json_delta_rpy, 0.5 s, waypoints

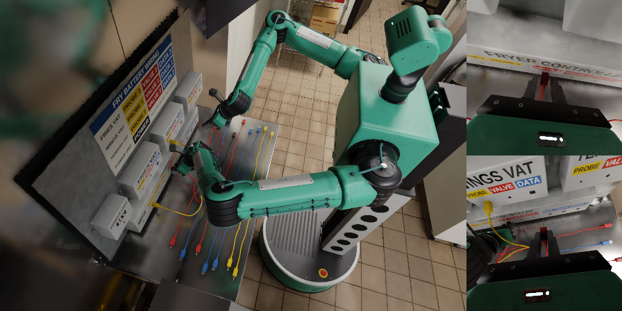R 642 -26 209, 62 0 -79, -2 -100 -1, 14. L 737 134 61, 60 -1 -80, -1 -100 0, 28. Base. Camera 365 726 1043, 12 -60 -79, -96 -27 5

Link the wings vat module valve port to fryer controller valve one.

{"right": {"position": {"x": 0.0, "y": 0.1, "z": 0.1}, "grip": 0.00}, "left": {"position": {"x": -27.7, "y": 0.6, "z": 19.8}, "rotation": {"roll": -0.4, "pitch": -0.4, "yaw": -0.4}}, "base": {"forward": 0.8, "left": 0.1, "turn_left": 0.0}}
